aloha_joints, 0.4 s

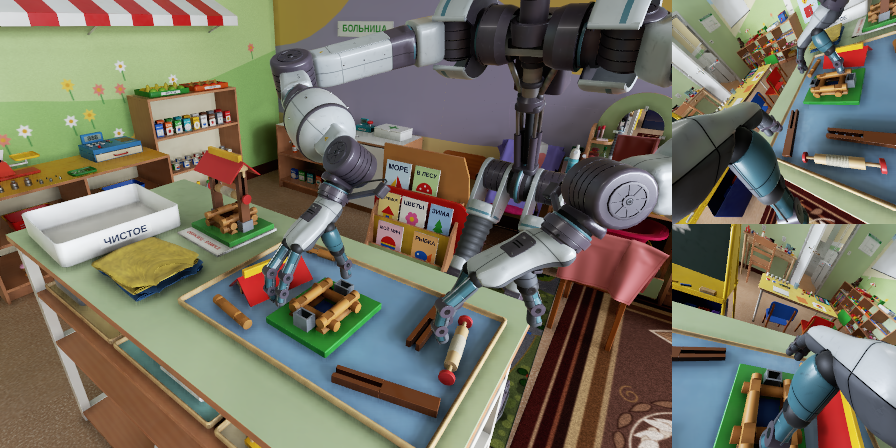R joints 97 39 -98 102 36 -67 95, 768 -89 99, 4 12 -99, 97 -24 1, 119, tips 21 -19 149, 30 135 150, 6 136 151. L joints 90 61 -83 107 71 -45 9, 705 230 144, 1 1 -100, -77 64 0, 119, tips 21 20 148, 30 -134 152, 6 -137 151. Torso joints 495. Camera 1239 387 563, -67 -60 -44, -67 75 1
[1.565, 1.057, -1.455, 1.860, 1.231, -0.783, 0.159, 1.00, 0.021, 0.020, 0.148, 0.030, -0.134, 0.152, 0.006, -0.137, 0.151, 1.686, 0.675, -1.706, 1.780, 0.630, -1.175, 1.656, 1.00, 0.021, -0.019, 0.149, 0.030, 0.135, 0.150, 0.006, 0.136, 0.151, 0.495]

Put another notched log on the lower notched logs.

[1.563, 1.056, -1.457, 1.859, 1.231, -0.781, 0.158, 1.00, 0.021, 0.020, 0.148, 0.030, -0.139, 0.149, 0.005, -0.137, 0.151, 1.663, 0.645, -1.672, 1.705, 0.620, -1.339, 1.872, 1.00, 0.022, -0.019, 0.148, 0.030, 0.135, 0.150, 0.006, 0.136, 0.152, 0.496]
